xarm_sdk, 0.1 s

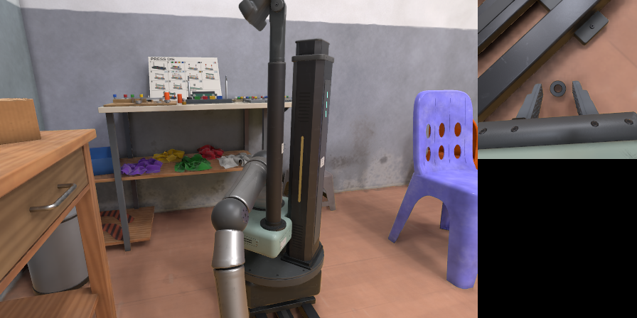R -268 509 39, -48 -5 -88, -10 100 0, 44. Base. Camera -402 906 876, 51 -82 -26, -85 -52 -1
arm.set_servo_cartesian([-268.5, 509.3, 39.1, -180.0, -28.7, -174.4])
arm.set_gripper_position(341)
base.move(0.0, 0.0, 0.0)

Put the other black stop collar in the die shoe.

arm.set_servo_cartesian([-269.7, 509.0, 24.4, -180.1, -28.7, -174.3])
base.move(-0.1, 0.1, 0.0)
